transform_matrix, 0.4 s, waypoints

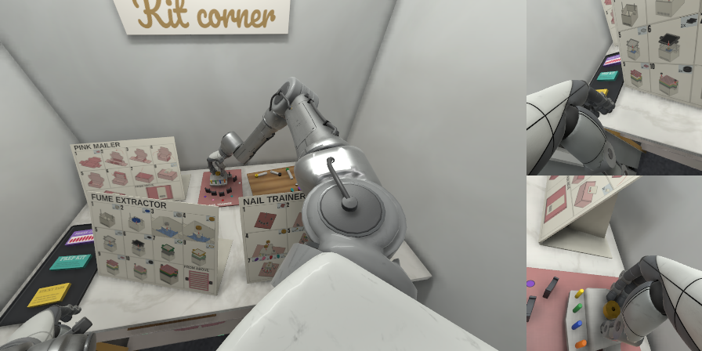R 712 -479 65, 0 -2 -100, 99 17 0, 30, tips 15 27 134, 25 74 135, 7 74 135, -11 43 71. L 468 133 133, 0 0 -100, -100 0 0, 104, tips 9 10 133, 25 -112 135, 6 -113 135, -11 -113 131. Base. Head -53 41. Camera 105 -70 660, 45 -60 -66, -80 -61 0
right matrix: -0.167 0.986 0.003 0.712 0.986 0.167 -0.016 -0.479 -0.017 0.000 -1.000 0.065; gripper: 0.030; thumb: 0.015 0.027 0.134; index: 0.025 0.074 0.135; middle: 0.007 0.074 0.135; ring: -0.011 0.043 0.071
left matrix: 0.000 -1.000 -0.001 0.468 -1.000 0.000 0.002 0.133 -0.002 0.001 -1.000 0.133; gripper: 0.104; thumb: 0.009 0.010 0.133; index: 0.025 -0.112 0.135; middle: 0.006 -0.113 0.135; ring: -0.011 -0.113 0.131
base: 0.000 0.000 0.000
head: -0.919 0.720

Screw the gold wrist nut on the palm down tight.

right matrix: -0.701 0.714 0.006 0.712 0.714 0.701 -0.006 -0.479 -0.009 0.001 -1.000 0.066; index: 0.026 0.073 0.135; middle: 0.007 0.073 0.135
left matrix: 0.000 -1.000 -0.001 0.468 -1.000 0.000 0.001 0.134 -0.001 0.001 -1.000 0.133
base: 0.000 0.000 -0.001
head: -0.917 0.721
